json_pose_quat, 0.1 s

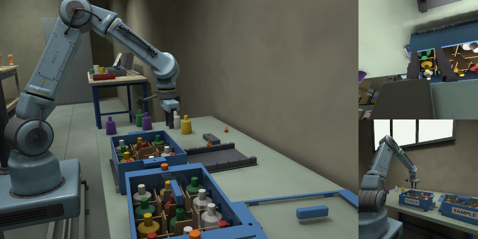R 508 1 126, 0 -1 -100, 0 -100 1, 30. Base. Camera 253 -996 401, 27 93 -25, 95 -29 -4
{"arm": {"position": [0.508, 0.001, 0.126], "rotation": [0.004, 1.000, 0.002, 0.000], "gripper": 0.030}, "base": [0.000, 0.000, 0.000]}

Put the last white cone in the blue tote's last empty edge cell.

{"arm": {"position": [0.525, 0.052, 0.125]}}
